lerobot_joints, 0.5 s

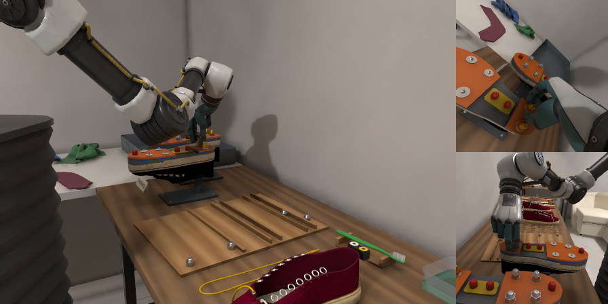R joints 30 30 83 53 -85 -39, 545 -366 175, 0 0 -100, 78 62 0, 23, tips 15 28 124, 24 66 125, 6 66 125, -10 42 60, -22 40 54. Torso joints 419. Base. Camera -602 -577 418, 97 10 -24, 10 -99 -1
{"j1.pos": 29.8, "j2.pos": 30.4, "j3.pos": 83.1, "j4.pos": 52.6, "j5.pos": -84.7, "j6.pos": -38.6, "grip.pos": 24, "thumb_x.pos": 15.0, "thumb_y.pos": 28.0, "thumb_z.pos": 124.0, "index_x.pos": 24.0, "index_y.pos": 66.0, "index_z.pos": 124.9, "middle_x.pos": 6.1, "middle_y.pos": 66.4, "middle_z.pos": 125.2, "ring_x.pos": -10.0, "ring_y.pos": 41.7, "ring_z.pos": 60.3, "little_x.pos": -21.8, "little_y.pos": 40.4, "little_z.pos": 53.8, "t1.pos": 419.4, "forward.pos": 0.0, "left.pos": 0.0, "turn_left.pos": 0.0}

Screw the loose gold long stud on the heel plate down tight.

{"j1.pos": 30.9, "j2.pos": 27.7, "j3.pos": 83.0, "j4.pos": 49.7, "j5.pos": -85.7, "j6.pos": -37.9, "grip.pos": 23, "thumb_x.pos": 14.6, "thumb_y.pos": 28.7, "thumb_z.pos": 124.0, "index_x.pos": 24.1, "index_y.pos": 66.3, "index_z.pos": 124.9, "middle_x.pos": 6.1, "middle_y.pos": 65.7, "middle_z.pos": 125.0, "ring_x.pos": -9.9, "ring_y.pos": 41.1, "ring_z.pos": 63.9, "little_x.pos": -21.5, "little_y.pos": 39.8, "little_z.pos": 57.7, "t1.pos": 419.4, "forward.pos": 0.0, "left.pos": -0.1, "turn_left.pos": 0.0}
